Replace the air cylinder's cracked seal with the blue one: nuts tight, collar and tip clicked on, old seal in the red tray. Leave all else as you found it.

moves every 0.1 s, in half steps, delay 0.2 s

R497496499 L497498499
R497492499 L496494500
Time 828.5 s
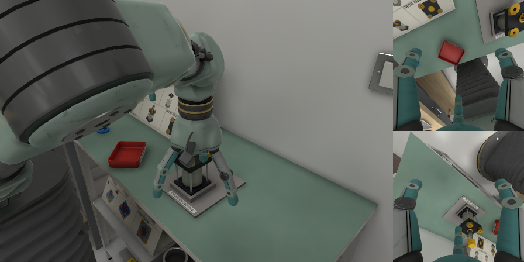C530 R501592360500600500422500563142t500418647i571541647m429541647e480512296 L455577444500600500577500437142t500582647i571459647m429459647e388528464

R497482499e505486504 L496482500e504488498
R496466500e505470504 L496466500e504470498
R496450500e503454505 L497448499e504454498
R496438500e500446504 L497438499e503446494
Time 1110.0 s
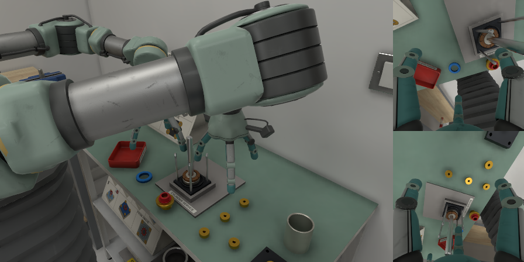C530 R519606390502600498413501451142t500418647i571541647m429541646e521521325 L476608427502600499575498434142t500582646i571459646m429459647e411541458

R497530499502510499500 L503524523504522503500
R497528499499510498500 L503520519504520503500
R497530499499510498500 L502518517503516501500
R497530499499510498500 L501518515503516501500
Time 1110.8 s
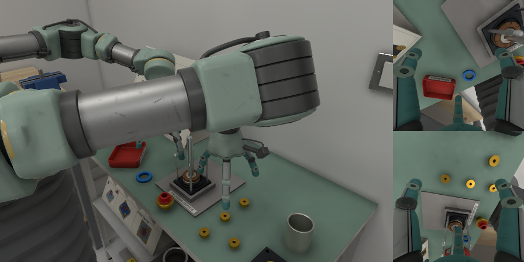C530 R519618390502600498408501462142t500418647i571541647m429541646e522529327 L477617435499600502557502418142t500582646i571459646m429459647e413543456

R497532499 L498536505
R497528499 L496538502
R497520499 L498530501
R497512499 L497520499500500500500
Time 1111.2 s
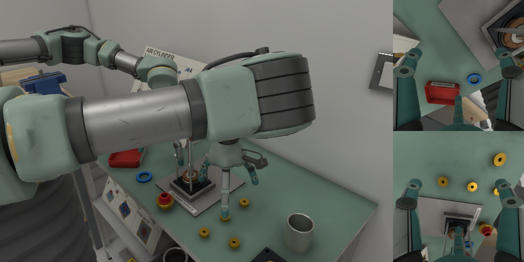C530 R519625390502600498407501463142t500418647i571541647m429541646e522534328 L478624436498600503553503415142t500582646i571459646m429459647e413548455

R497506499 L497510499
hold
hold
hold
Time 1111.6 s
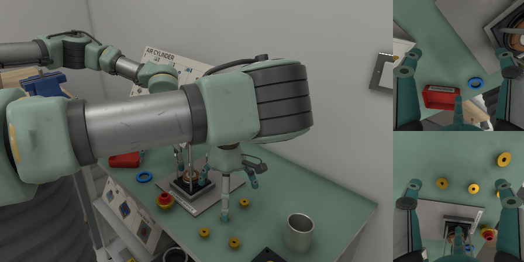C530 R519627390502600498407501463142t500418647i571541647m429541646e522535328 L478627436498600503553503415142t500582646i571459646m429459647e414550455

R494496505 L501498497
R489496510499502498500 L505498493
R486496512 L508498489
R488498511 L508498489
R489498510 L506498490
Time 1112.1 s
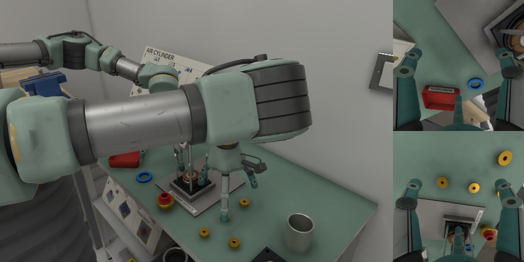C530 R518627391503600497407502463142t500418647i571541647m429541646e522535330 L479627436498600503553503415142t500582646i571459646m429459647e415550454

R490498507 L506496490
R490496507 L503496492
R492496506 L501496493
hold
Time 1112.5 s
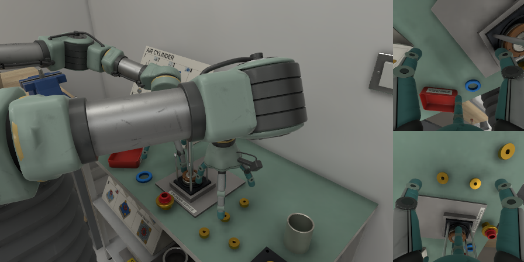C530 R517627392503600497407502464142t500418647i571541647m430540647e521535331 L480627434498600503553503415142t500581647i571459646m429459647e416550453

L500498496t500503499
Rm495502498 Lt500504499
Rm494503498 Lt500505498
R496498500 Lt500506498
Rm492503497
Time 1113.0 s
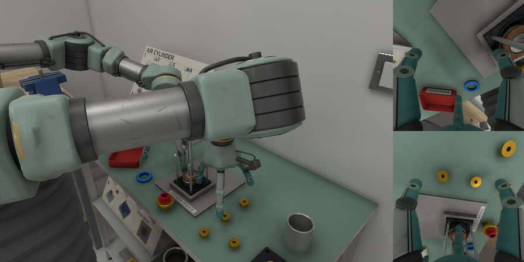C530 R517627393503600497407502464142t500418647i571541647m433539648e521535332 L481627433498600503553503415142t500579648i571459646m429459647e417550453

R496496500 Lt500507497
R496494500m491504496 L497494499t500507497
R497492499 L497492499t500508497
R497490499m490505495 L496490500t500508497
R497488499m490505495 L495490498
R497486499m490505495 L495486498t500507497
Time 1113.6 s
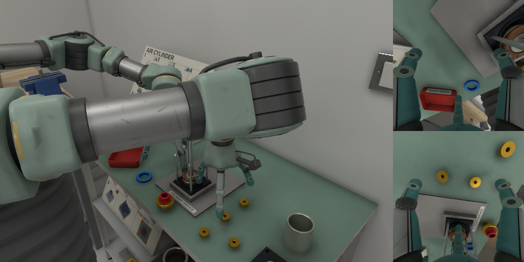C530 R517627393503600497407502464142t500418647i571541647m432539648e521535331 L481627434498600503553504415142t500581647i571459646m429459647e416549453

R496480500m490505495 L497480499
R496474500m490505495 L499472498
R495462503 L499462498
R495450503m491504495 L498450496
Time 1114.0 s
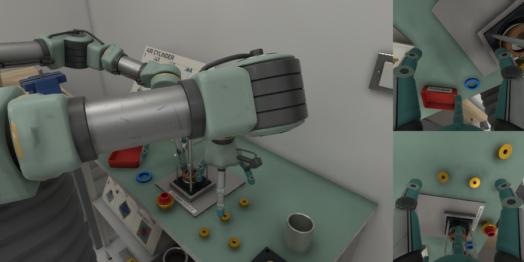C530 R517624392503600497407502464142t500418647i571541647m430541647e522533331 L480625434498600503553504415142t500582647i571459646m429459647e416548453

R495432503 L498434496
R496422500e496452493 L498422496
R496420500m490504495e495450494 L498420496
R496428500m490504495e494456497 L498428496
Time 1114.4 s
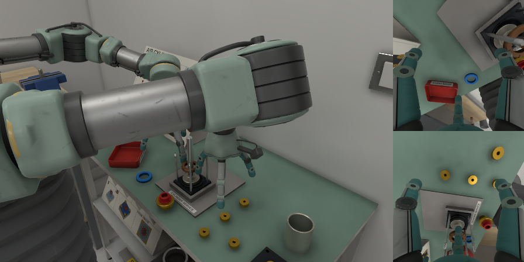C530 R517616392503600497407502464142t500418647i571541647m430541647e521527329 L480616434498600503553504415142t500582647i571459646m429459647e415541454

R495446503 L498446496
R495464503m490505495 L498464496
R495480503 L499480498
R495488503 L501488497
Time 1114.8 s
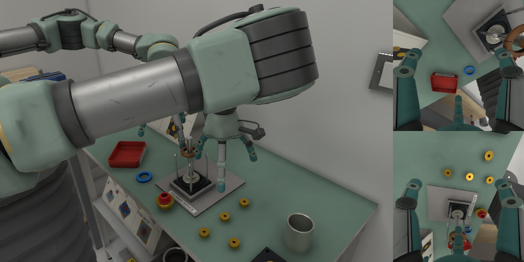C530 R517605392503600497407502464142t500418647i571541647m429541647e521520328 L480605434498600503553504415142t500582647i571459646m429459647e415534455

R495492503 Lt500507497
hold
hold
L498496496
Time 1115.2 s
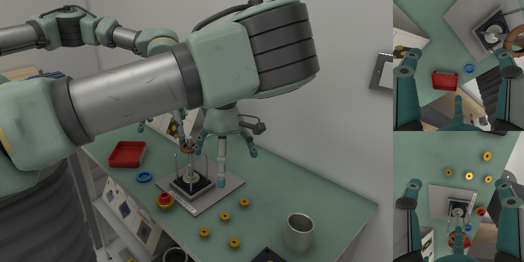C530 R517603392503600497407502464142t500418647i571541647m430541647e520520328 L480603434498600503553504415142t500582647i571459646m429459647e415534455

Rm489504494
R495494503 L498494496
R494486501 L498484496
R494472501503500501500 L498472496
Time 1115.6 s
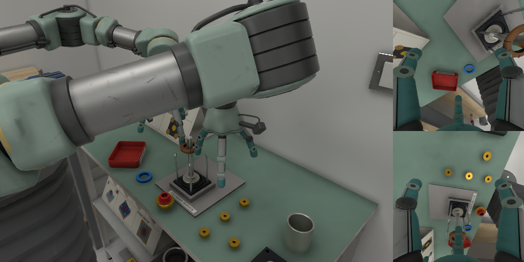C530 R517603392503600497407502464142t500418647i571541647m430541647e520519328 L480603434498600503553504415142t500582647i571459646m429459647e415534455

R494450501 L498450496
R493432504 L496432497t500508496
R480432513m489505495 L484432508499502498500
R461448525 L468450521
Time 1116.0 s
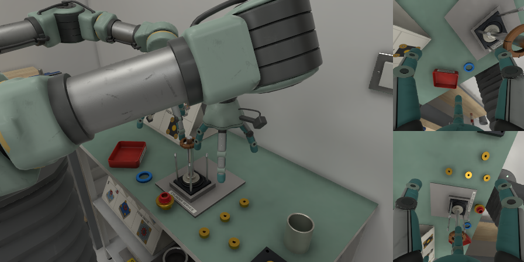C530 R517596392503600498407502464142t500418647i571541647m429540646e520516326 L480596434498600503553504415142t500581647i571459646m429459647e414529455

R444478536500502500500 L452478534
R436502545 L444502543500502500500
R428522549500504500500m489506494 L436524547500504500500e446524539
R422532554 L429534551
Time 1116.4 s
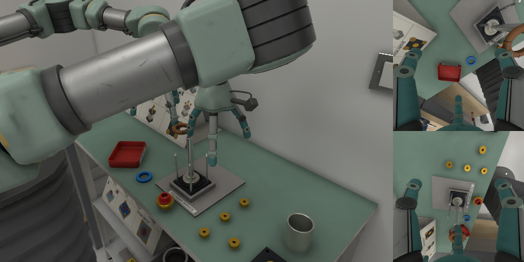C530 R510591397503600498407502464142t500418647i571541647m429541647e518513331 L473591439498600503552503415142t500581646i571459646m429459647e407525459

R413542559500504500500 L421542557500504500500
R403548564 L414548563
R397552567501504502500 L408552566500504500500
R396552568503504501500 L406554567t500508497
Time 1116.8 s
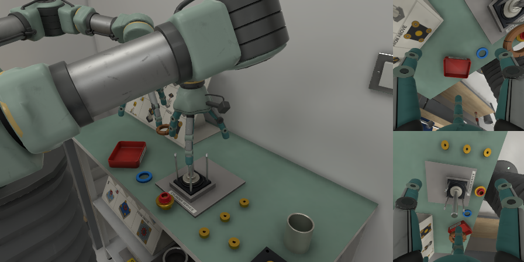C530 R496599407503600497406502466142t500418647i571541647m429541647e514517344 L460598450498600503550504413142t500582646i571459646m429459647e394530467

R403550564503504501500m488504494 L412550564500504500500
R412544560503504501500 L420546558500504500500
R425538551 L432538547t500508497
R436532542503504501500 L443532539500502500500
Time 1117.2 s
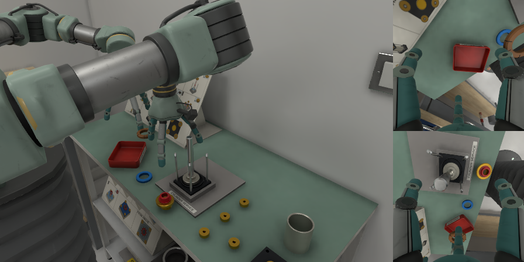C530 R479608418503600497405502468142t500418647i571541647m429541647e506524360 L444608462499600503548503412142t500582646i571459646m429459647e377535473

R444526536 L453526531500502500500
R451524532 L458524527500502500500
R452524530502502499500 L459526526
R456526528 L461528525500502500500
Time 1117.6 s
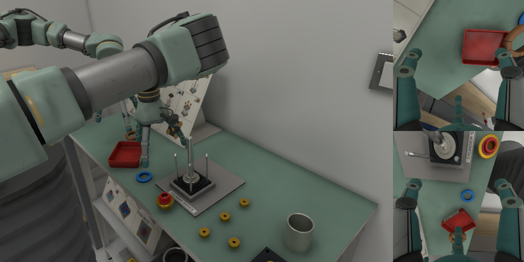C530 R469613425503600497405502470142t500418647i571541647m429541647e500529368 L435613469499600503546503411142t500582647i571459646m429459647e368537474

R459532526m489506494 L466532522
R465536523501502502500 L471536518500502500500
R476540515 L482540509
R489538508 L492538502t500508496
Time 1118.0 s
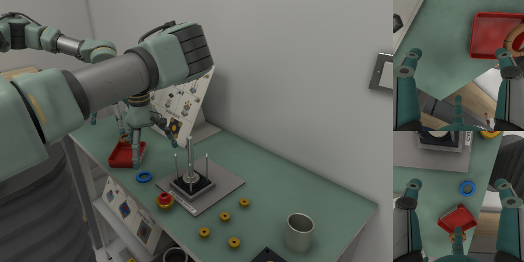C530 R462619429504600497404502471142t500418647i571541647m429541647e494534374 L428619474499600503545503411142t500582647i571459646m429459647e362540475

R496532502 L500532496
R498522501 L501520493
R497512499 L501512493
hold
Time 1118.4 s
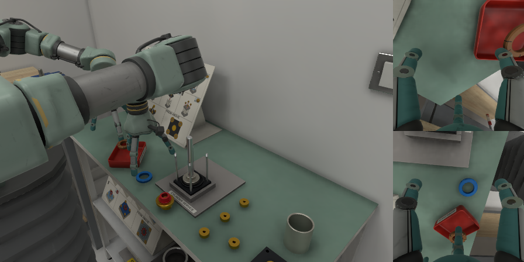C530 R461626430503600497404502471142t500418647i571541647m429541647e493539376 L427626475498600503545503411142t500582646i571459646m429459647e361544475

Rm489505494
L502498495
hold
hold
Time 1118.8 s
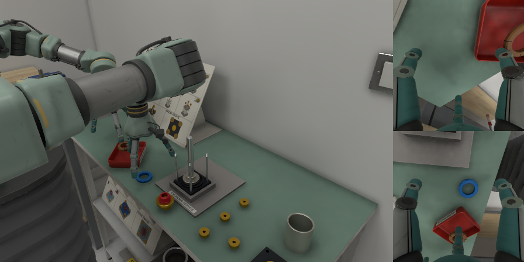C530 R461627430503600497404502471142t500418647i571541647m429541647e492539376 L427627475499600503545504411142t500582646i571459646m429459647e361544475

R500508500 L503508494t500507497
R500520500m489504494 L505518493
R502532499 L505530493
R503536501 L505536493
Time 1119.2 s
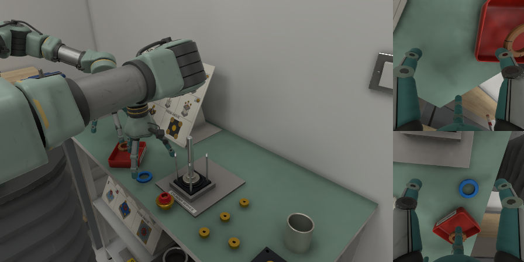C530 R461628430503600497404502471142t500418647i571541647m429541647e492541376 L427628475499600503545504411142t500582646i571459646m429459647e362545475

R504532500 L506532495
R502522499 L503522494
R501512497 L502514495
R500506496 L500508496
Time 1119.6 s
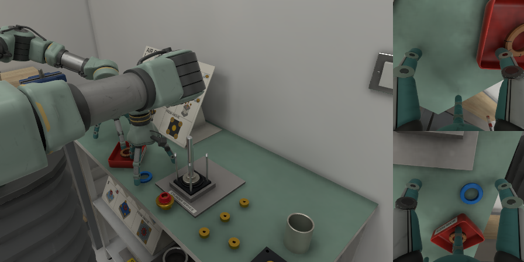C530 R462634430503600497404502471142t500418647i571541647m428541646e492545376 L428634475498600503545503411142t500582646i571459646m429459647e363549474

R500504496m490505495 L497504499
R501502493 L496500502
R503498494 L496498502
R503498494m494503497 L497498499t500505498
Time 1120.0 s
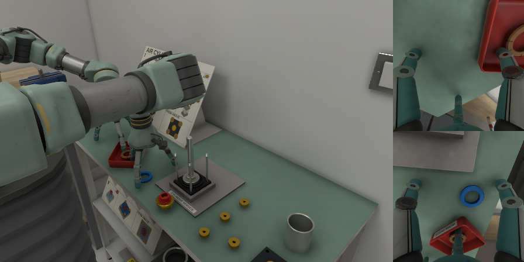C530 R462636430503600497404502471142t500417647i571541647m426542645e492546376 L428636476499600503545503411142t500584646i571459646m429459647e363550474

L497496499t500503499
R502498495m497501499 Lt500502499
Rm498501499 Lt500501500
Rm501500500 Lt500500499
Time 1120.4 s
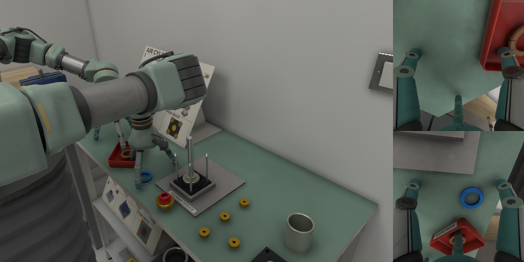C530 R463636429503600497404502471142t500417647i571541647m423544644e493546375 L427636476499600503545503411142t500586645i571459646m429459647e363549474

Rm502499501 Lt500499500
R500496496m504498502 Lt500498501
Rm505498502 Lt500497502
R500494496 L498494496t500497501
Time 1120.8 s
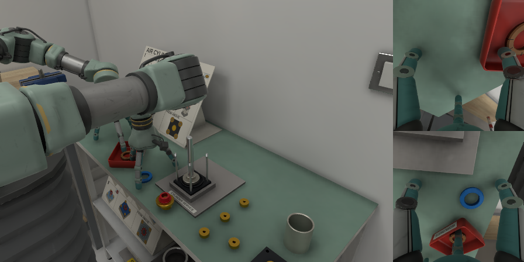C530 R463636429503600497404502471142t500417647i571541647m424543645e493546375 L427636476499600503545503411142t500585645i571459646m429459647e363549474

R501484497m503499501 L498484496t500498501
R501472497 L499472498
R499454498 L499454498
R498440496500502500500 L502440499500502500500
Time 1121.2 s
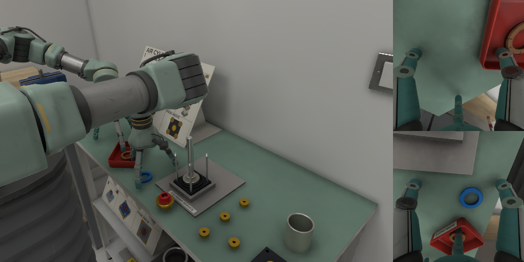C530 R463634429503600497404502471142t500418647i571541647m428542646e493544375 L427634476499600503545503411142t500582647i571459646m429459647e362548474

R494432492500506500500 L504432500500506500500
R491432487500512500500 L511432503500512500500
R488442481500518500500 L516442505501518502500
R485454476500522500500 L523452501501522502500
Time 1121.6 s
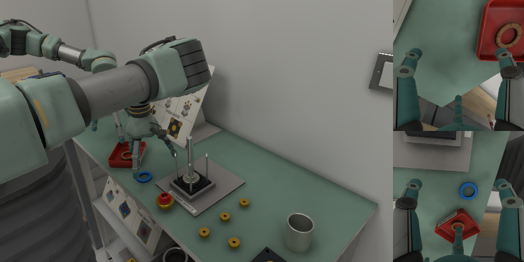C530 R462623428503600497403502474142t500418647i571541647m429541646e495537374 L428623477499600503542503409142t500582647i571459646m429459647e361542475

R489466470500524500500 L531466495501524502500
R491476462499524498500e511482487 L538474487500524500500
R495484455499526498500e516486483 L542484480500526500500
R496490450500526500500 L543488475502526499500
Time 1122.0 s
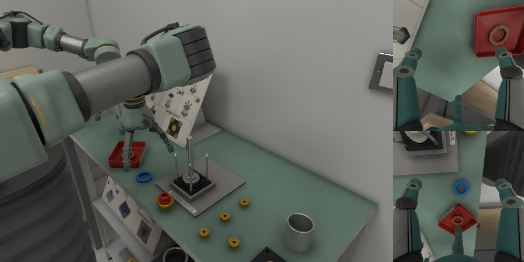C530 R460616423503600497401502488142t500418647i571541647m429541646e497532371 L433617477499600503529504404142t500582647i571459646m429459647e366538475

R498494445498528501500 L549492468502528499500
R498496440498530501500 L557496461502530499500
R497498438498532501500 L561498457500532500500
R496502437500532500500 L564502455501532502500
